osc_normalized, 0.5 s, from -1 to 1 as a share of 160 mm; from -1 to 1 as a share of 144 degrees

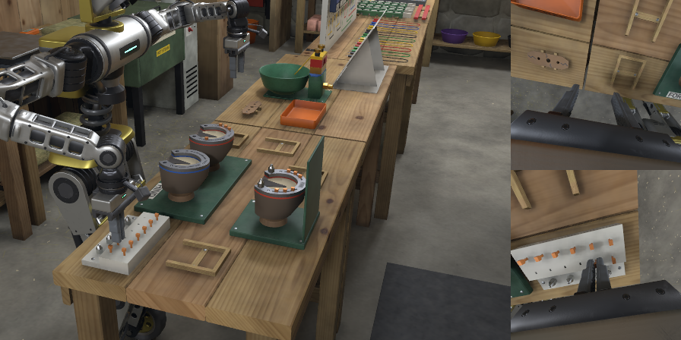R 276 -443 918, 0 0 -100, -4 -100 0, 5. L 300 390 1063, 0 0 -100, -7 -100 0, 60. Base. Camera 864 -1457 1653, -23 87 -44, 96 27 2

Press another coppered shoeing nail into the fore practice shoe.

[0.007, 0.049, 0.372, 0.000, 0.000, 0.000, 1.00, 0.000, 0.000, 0.000, 0.000, 0.000, 0.000, -0.08, 0.000, 0.000, 0.000]
